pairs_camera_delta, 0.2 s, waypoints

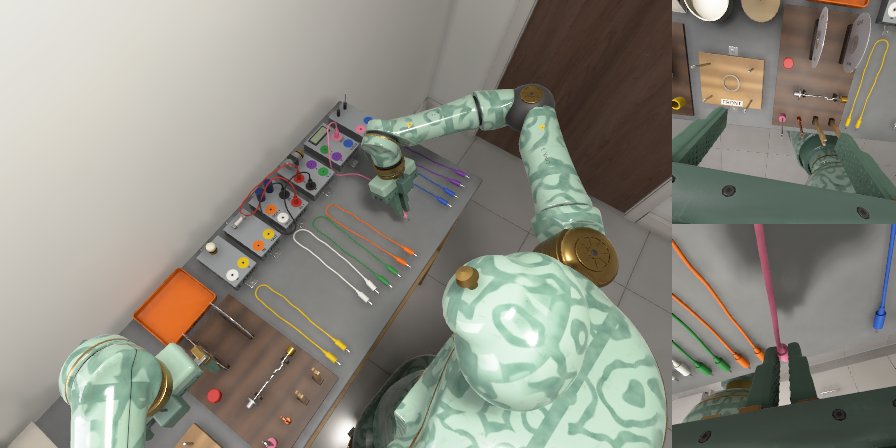R 160 -36 1033, 30 68 66, 70 -63 34, 11. L -225 250 612, 0 45 89, 67 -66 34, 110. Base. Camera 974, 0 -45 -89

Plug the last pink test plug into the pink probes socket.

R: position x=-8 y=-44 z=-3 rotation rx=+7.6 ry=-8.9 rz=+0.1 grip=-11 | L: position x=+0 y=+1 z=+0 | base forward=+0 left=+0 turn_left=+0.0
